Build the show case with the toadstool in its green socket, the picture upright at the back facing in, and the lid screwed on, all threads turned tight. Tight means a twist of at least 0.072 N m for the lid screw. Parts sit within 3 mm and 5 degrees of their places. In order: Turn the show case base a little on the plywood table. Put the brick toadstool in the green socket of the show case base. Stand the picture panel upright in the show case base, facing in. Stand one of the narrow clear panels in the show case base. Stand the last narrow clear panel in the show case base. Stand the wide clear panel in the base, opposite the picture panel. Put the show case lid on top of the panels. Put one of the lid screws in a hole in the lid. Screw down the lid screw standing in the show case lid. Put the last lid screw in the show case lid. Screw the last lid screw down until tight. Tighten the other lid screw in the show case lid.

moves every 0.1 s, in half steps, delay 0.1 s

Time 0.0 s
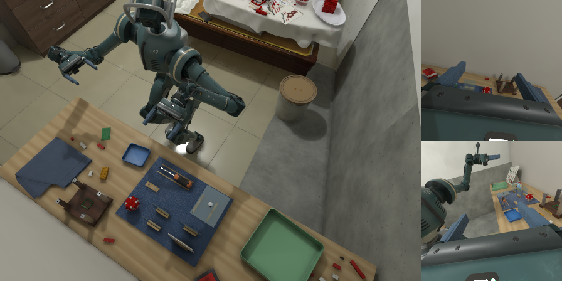C562 R348751469582510443443499418110e324797552 L446725374446514417416499554110e529766435

hold
R500496500 L500496500
R500484500e500484500 L500484500e500484500
R500468500e500466500 L500468500e500468500
R500454500e499454499 L500454500e500454500
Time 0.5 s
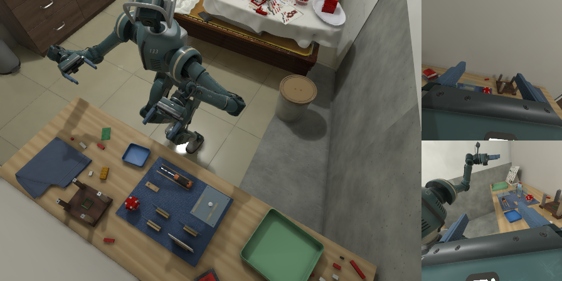C562 R348748469582510443443499418110e323793551 L446721374446514417416499554110e529763435

R500448500e497452497 L500450500e500450497
R500450500e497454497 L500450500e500452497
R500458500e500458500 L500456500e500458500
R500458500e500458500 L500458500e500458500
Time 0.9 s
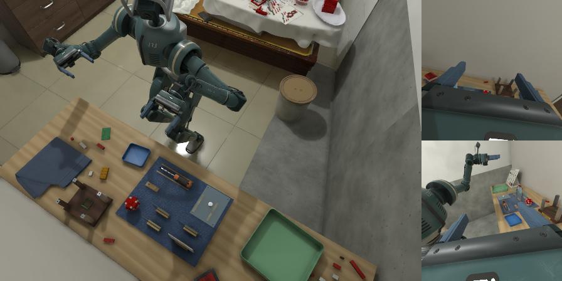C562 R348737469582510443443499418110e323783551 L446711374446514417416499554110e529753435

R500458500e500460500 L500460500e500460500
R500462500e501462501 L500462500e500462500
R500466500e503462503 L500464500e500464503
R500472500e504466504 L500472500e502470504
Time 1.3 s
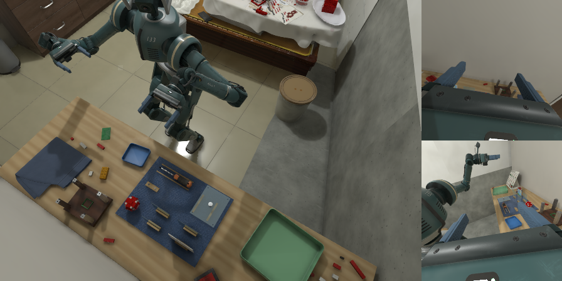C562 R348729469582510443443499418110e323775551 L446702374446514417416499554110e529744435

R500484500e503480503 L500486500
hold
hold
hold
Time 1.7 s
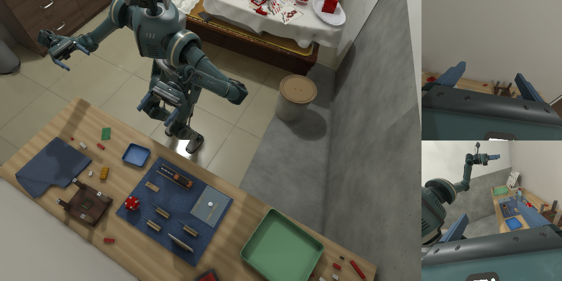C562 R348727469582510443443499418110e324772552 L446701374446514417416499554110e529742436

hold
hold
L500498500 B501501504
B504503512
B507505522
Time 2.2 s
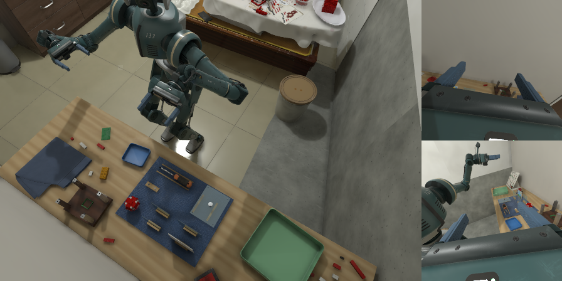C562 R349727467583510445444499417110e323772549 L448700374448514416415499553110e530742436

B510508532
B512511541
B514513550
B517515558
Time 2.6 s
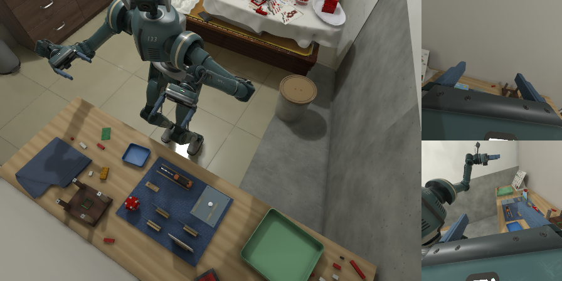C562 R357727451588510454454499411110e322772529 L466700369458514410409499543110e541742441

B519517565
B521518570
B522519575
B522521579
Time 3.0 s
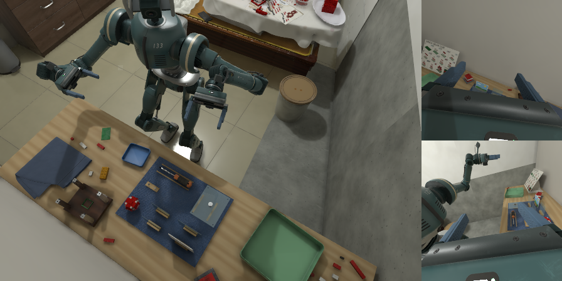C562 R376727424596510474473499404110e326772494 L500700367477514404403499523110e558742452

B523522582
B523522582
B523522583
B523521580
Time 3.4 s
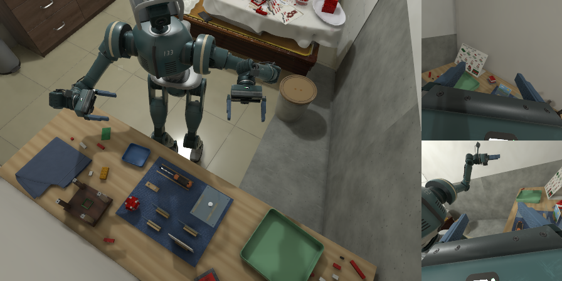C562 R406727399599510498498499400110e340772455 L539700374501514401400499499110e575742471

B522520577
B521519573
B520518569
B518516561
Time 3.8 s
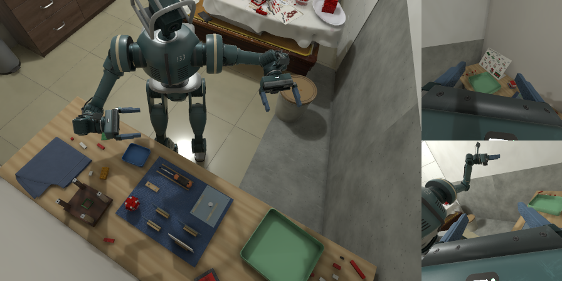C562 R436727383598510520520499402110e360772423 L573700387522514404403499477110e586742490

B516514554
B513511546
B511509537
B508507528
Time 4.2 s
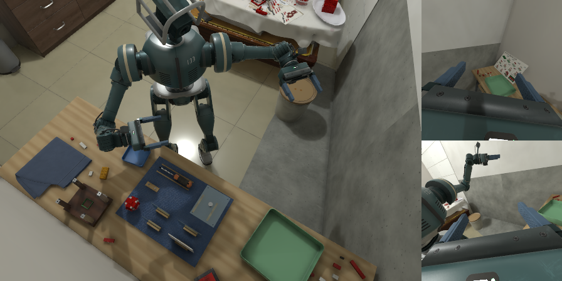C562 R458727377594510533533499406110e376772405 L592700400536514408407499464110e591742504

B505504518
hold
hold
hold
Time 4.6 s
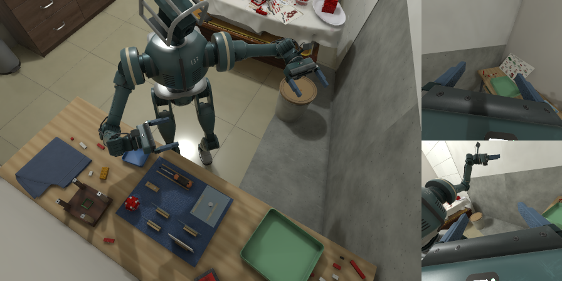C562 R462727376593510536536499407110e380772402 L596700404539514409408499461110e591742507

hold
hold
R484510491498504506460
R465524482495508514460
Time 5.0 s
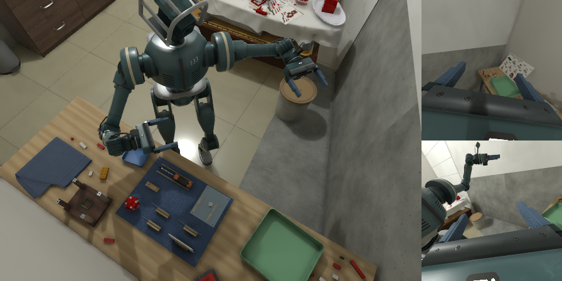C562 R461728375593512535535499406110e379772402 L596700403539514409408499461110e591742507

R443538471493514523460
R427550462492516530460
R417556455491520535500
R414558453492520536500
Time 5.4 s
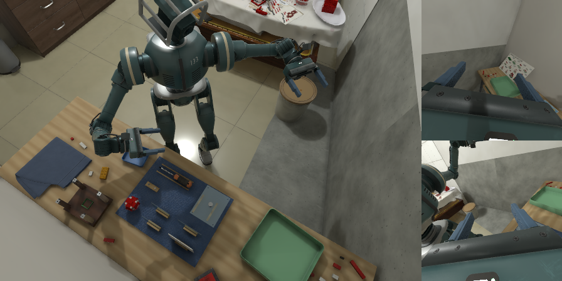C562 R447737368592533523524500403074e367767406 L596700403539514409408499461110e591742507

R411558453492520536500
R409560454494520537500
R409560454497520537500
R409558454498520538500
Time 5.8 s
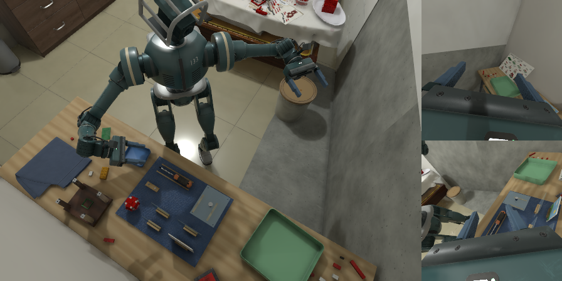C562 R427750358582557508510500400061e356761410 L596700403539514409408499461110e591742507

R408556453498522538500
R405556453498522538500
R404558455501520538500
R405556456502520537500
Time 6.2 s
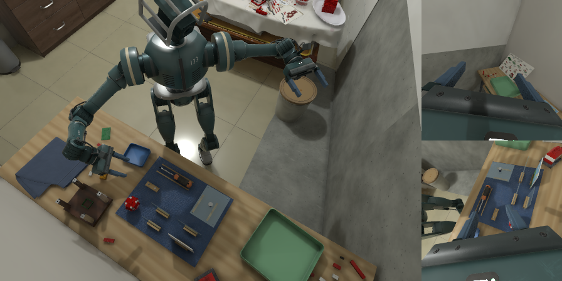C562 R407763348563577497494501400061e350754413 L596700403539514409408499461110e591742507

R405554456502520537500
R407554457505522537500
R404554458508522536500
R405554459508520536500
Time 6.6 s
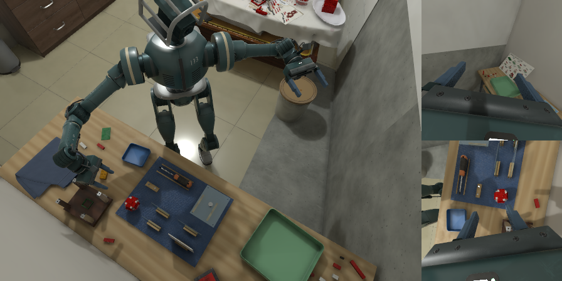C562 R387774339540591492479501402061e349751412 L596700403539514409408499461110e591742507

R405554459509520538500
R405554459511522536500
R407552460510520533500
R414548464510518531500
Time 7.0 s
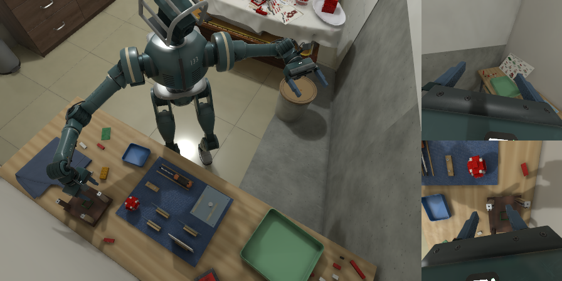C562 R366786331514599496465501407061e354748406 L596700403539514409408499461110e591742507

R436536473507514525500
R456524480505510518500
R478512489502506510500
hold
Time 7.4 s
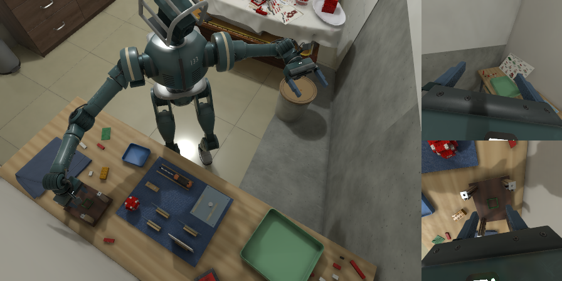C562 R356791327501600501457501410061e359746401 L596700403539514409408499461110e591742507

hold
hold
R489502509500502500500
R476502518
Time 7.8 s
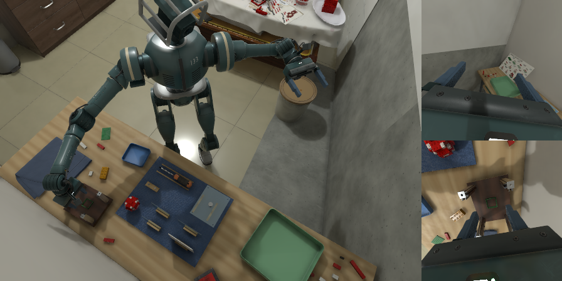C562 R355791327500600500457500410061e358746402 L596700403539514409408499461110e591742507

R472500523500504500500
R476500521500504500500
R485500514
hold
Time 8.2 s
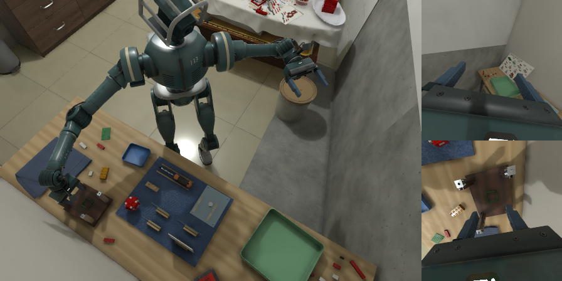C562 R350791331500600500454500411061e354746406 L596700403539514409408499461110e591742507

hold
hold
R501518499
R501536499e507520501
R500554500
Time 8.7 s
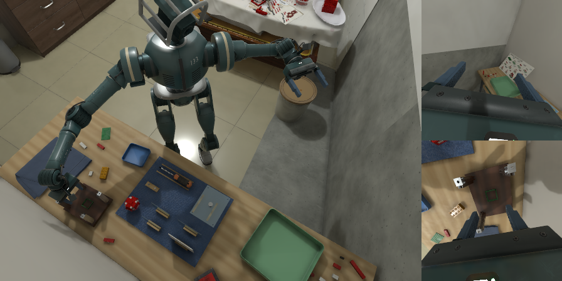C562 R350794331500600500455500411061e354748406 L596700404539514409408499461110e591742507

R500564500
R500570500
R500574500
R500572500
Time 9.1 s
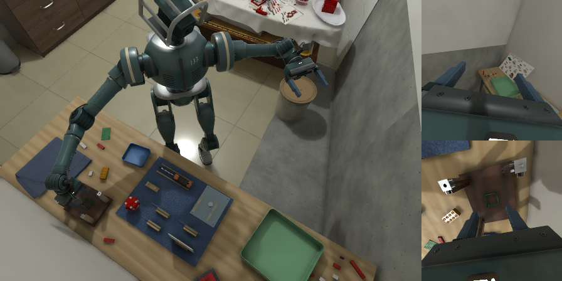C562 R350808331500600500455500411061e356753406 L596700403539514409408499461110e591742507

R500568500
R501556499
R500542500
R500528500
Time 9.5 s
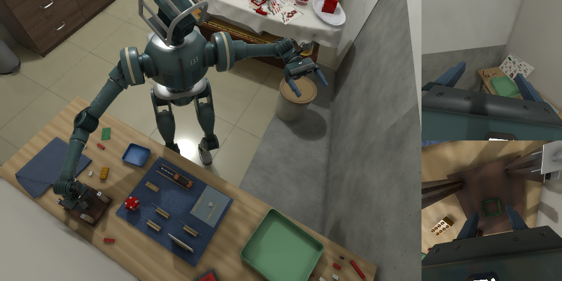C562 R350821331500600501455501411061e360757405 L596700403539514409408499461110e591742507

R499520499
R500512500
hold
hold
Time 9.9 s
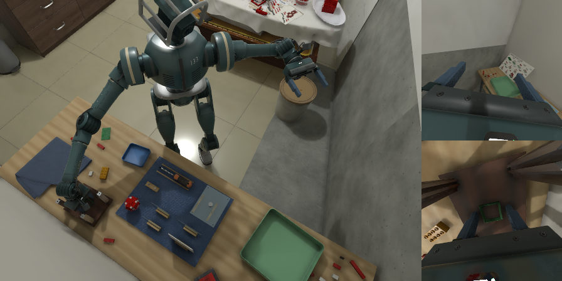C562 R350825331500600500455500411061e360758405 L596700403539514409408499461110e591742507

R500500500500500500460
R500500500500500500460
R500500500500500500460
R500500500500500500460
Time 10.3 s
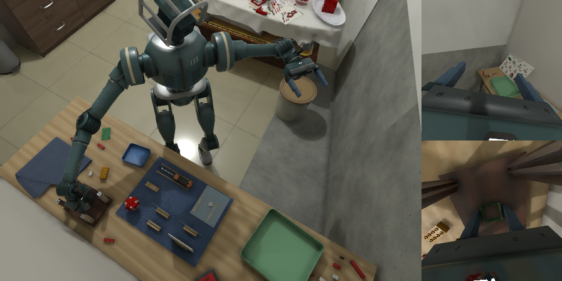C562 R350825331500600500455500411043e360758405 L596700403539514409408499461110e591742507

R499500499500500500490
R499500499500500500490
R499500499500500500490
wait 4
R499500504500510500500
R499500507500518500500
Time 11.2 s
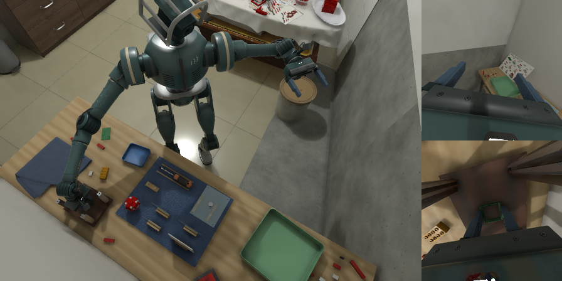C562 R350825332500600500454500411042e360758405 L596700403539514409408499461110e591742507

R499498510500524500500
R498498511500526500500
R499498510500524500500
R499498510500524500500
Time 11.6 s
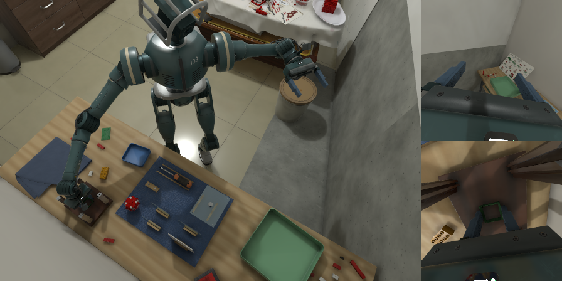C562 R350825333500600500441500419042e358759408 L596700403539514409408499461110e591742507

R499498510500524500500
R498498509500524500500
R498498509499524499500
R499498510499524499500
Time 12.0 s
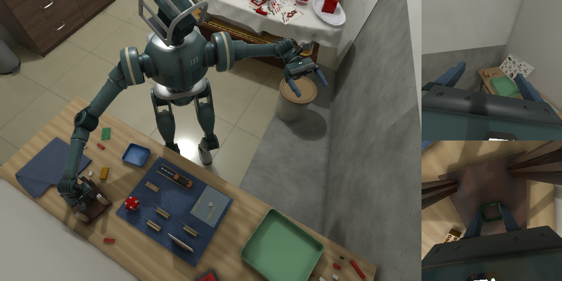C562 R349825335500600501428500430042e356759410 L596700403539514409408499461110e591742507

R499498510500522500500
R499498510500520500500
R499498507500514500500
hold
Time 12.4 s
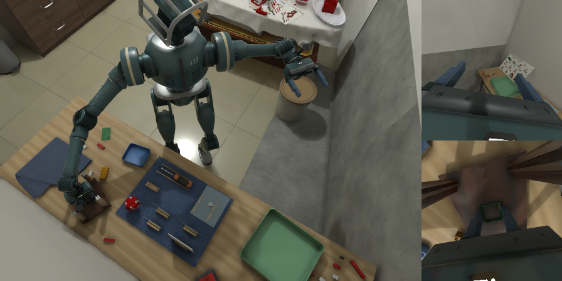C562 R349825337500600500419500442042e354759412 L596700403539514409408499461110e591742507

hold
R500498500500500500518
hold
hold
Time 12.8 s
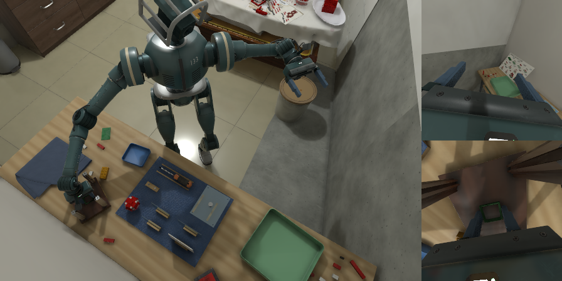C562 R349825338500600500418500442052e354759412 L596700403539514409408499461110e591742507

R500500500
hold
hold
hold
R500480500500500500536
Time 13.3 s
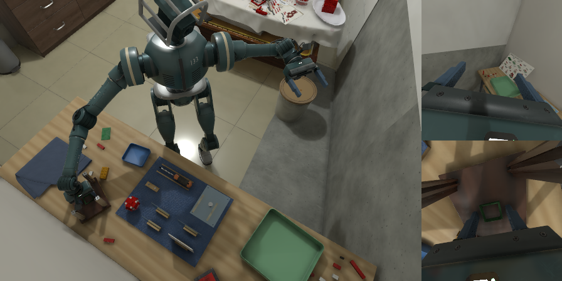C562 R349825338500600500418500443060e354759412 L596700403539514409408499461110e591742507

R500458500
R500428500
R500412500e486476504
R500406500
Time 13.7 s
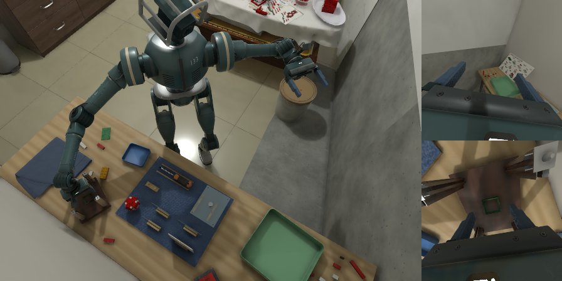C562 R349811338500600500418500443086e351755413 L596700403539514409408499461110e591742507

R504412501
R515422498499496499500
R529436494496490496500
R550456491494484495500
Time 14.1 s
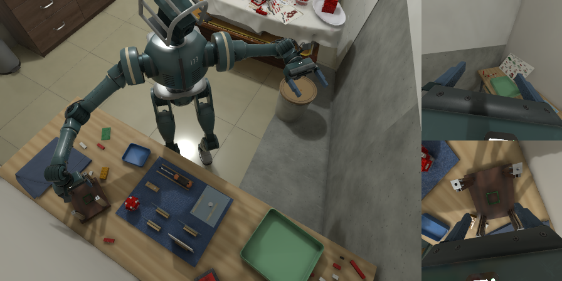C562 R352794337501600498420500440096e349750412 L596700403539514409408499461110e591742507

R567472487493480493500
R587488483491474489500
R599498481488470487500
R607510482488468487500
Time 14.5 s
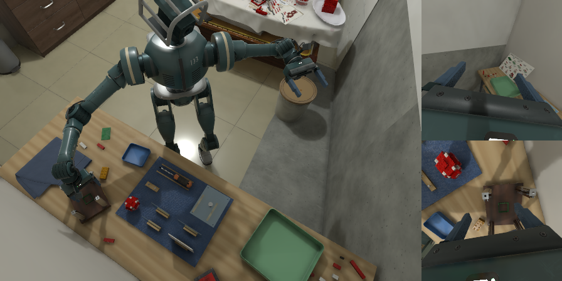C562 R370791334509599492432500426096e351752411 L596700403539514409408499461110e591742507

R608520481489468485500
R608532481491468484500e536536484
R604538482491470484500
R597544484492472485500
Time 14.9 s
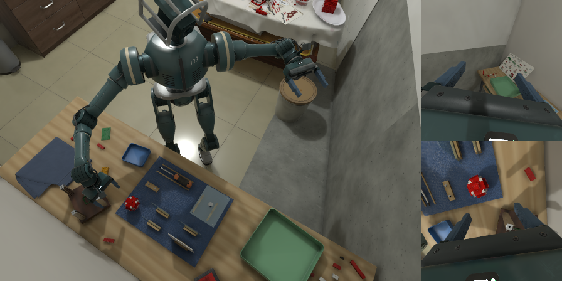C562 R393796330522597488451501413096e359758407 L596700403539514409408499461110e591742507

R586544488492474488500
R567536490494480489500
R546526493497486492500
R522514496
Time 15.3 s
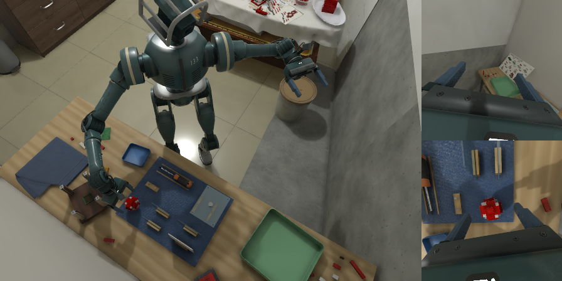C562 R407804328532594489465500406096e365763404 L596700403539514409408499461110e591742507

hold
hold
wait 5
R485508508
R474520514500502500500
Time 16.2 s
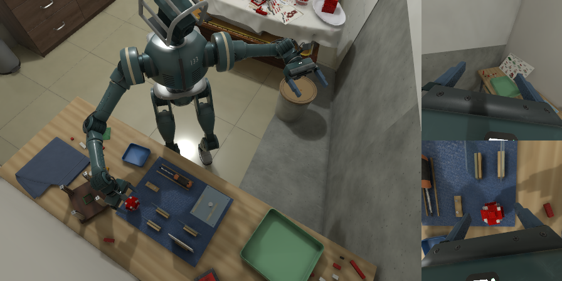C562 R408805328532594489466500406096e365763405 L596700403539514409408499461110e591742507

R477534514499504499500
R492544509
R503548503500502500500
R511546497
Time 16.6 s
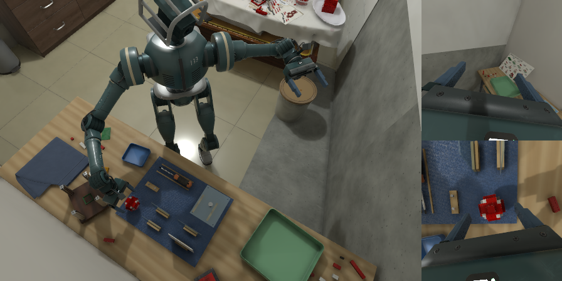C562 R404813330532594487464500407096e363766408 L596700403539514409408499461110e591742507

R512536495
R508526497
R503512497
hold
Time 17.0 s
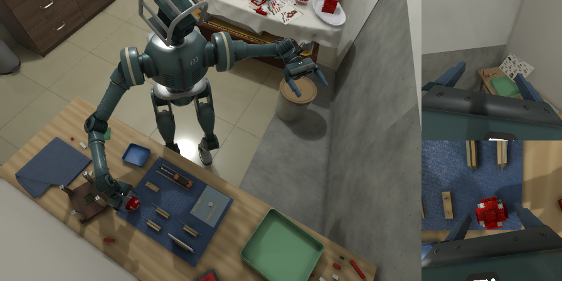C562 R406819329532594488464500407096e365768408 L596700403539514409408499461110e591742507

hold
hold
R500500500500500500460
R500500500500500500460
R500500500500500500460
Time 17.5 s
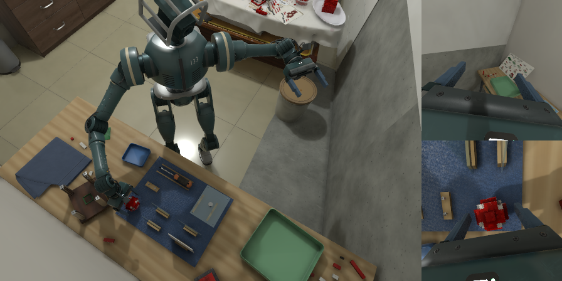C562 R406820329532594487464500407088e365768408 L596700403539514409408499461110e591742507

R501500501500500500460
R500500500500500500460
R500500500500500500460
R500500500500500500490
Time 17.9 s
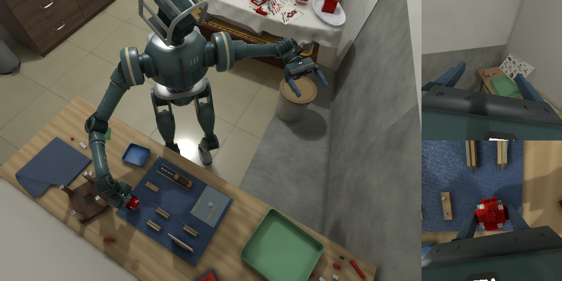C562 R406819329532594487464500407063e365768408 L596700403539514409408499461110e591742507

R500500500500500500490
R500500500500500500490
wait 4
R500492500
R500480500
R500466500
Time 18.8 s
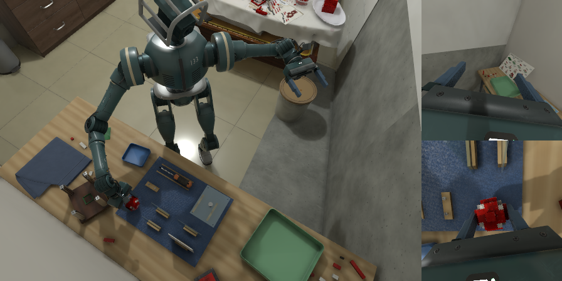C562 R406818329532594488464500407063e365767408 L596700403539514409408499461110e591742507

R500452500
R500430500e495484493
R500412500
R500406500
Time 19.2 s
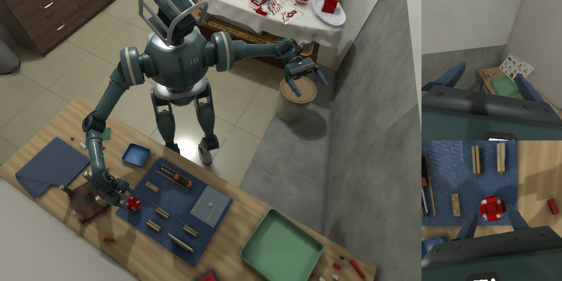C562 R406804329532594487463500407062e363764406 L596700403539514409408499461110e591742507

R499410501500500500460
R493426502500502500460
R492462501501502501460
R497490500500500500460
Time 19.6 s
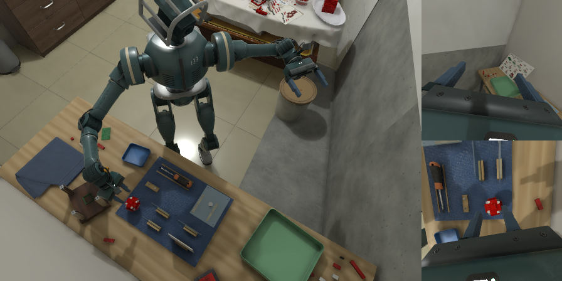C562 R405789329532594487462500407035e362758404 L596700404539514409408499461110e591742507

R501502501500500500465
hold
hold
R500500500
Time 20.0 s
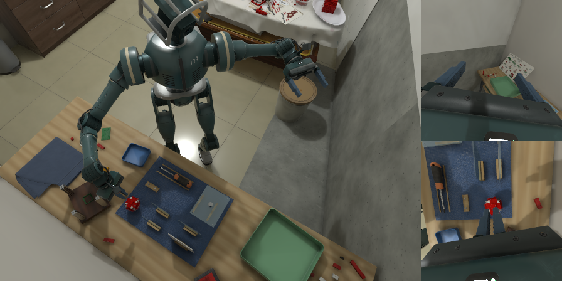C562 R405789329532594487462500407000e362758404 L596700403539514409408499461110e591742507

R500508500500500500540
R496522502500498500540
R492542503500498500540
R489560503500498500540
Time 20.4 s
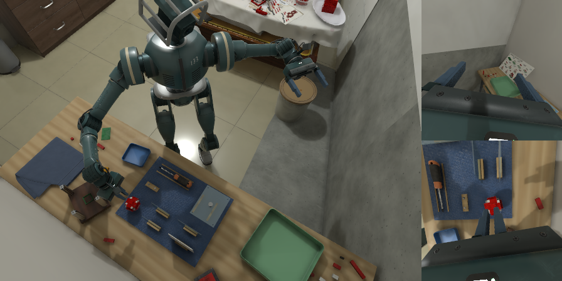C562 R405793330532594487463500407020e361760405 L596700403539514409408499461110e591742507

R488564505500496500540
R489554503500496500540
R493534502500498500540
R497516500500500500540
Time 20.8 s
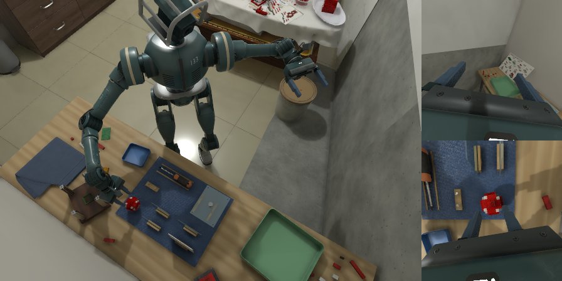C562 R402805331532594488465500406056e360763408 L596700403539514409408499461110e591742507

R500502500500500500539
hold
hold
hold
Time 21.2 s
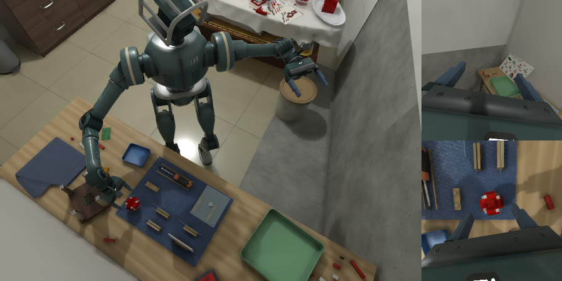C562 R402805331532594488465500406092e360763408 L596700403539514409408499461110e591742507

hold
hold
R501500499
hold
hold
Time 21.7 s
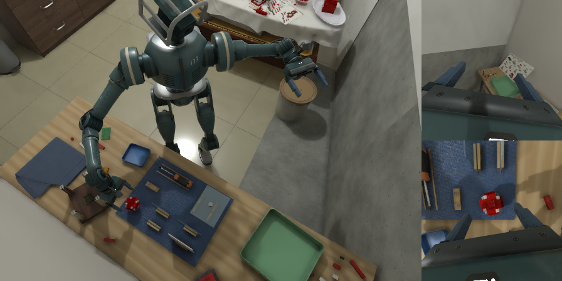C562 R403805330532594488465500406095e361763408 L596700403539514409408499461110e591742507

hold
R504514498
R510530498
R515544495500502500500
R517550493
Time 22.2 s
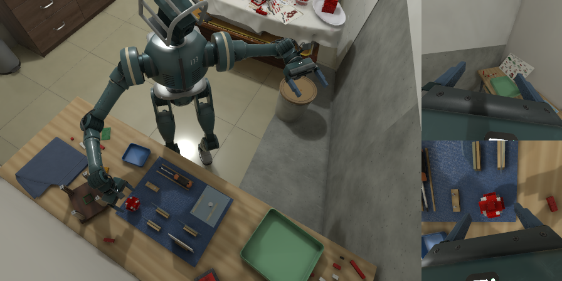C562 R405810330532594488465500406095e362765408 L596700403539514409408499461110e591742507

R515546495
R511534497
R507524495
R507518498
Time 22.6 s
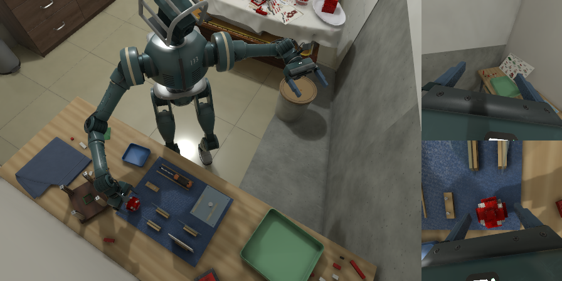C562 R407818329532594488465500406095e365767407 L596700403539514409408499461110e591742507

R504510498
R500504500
hold
hold
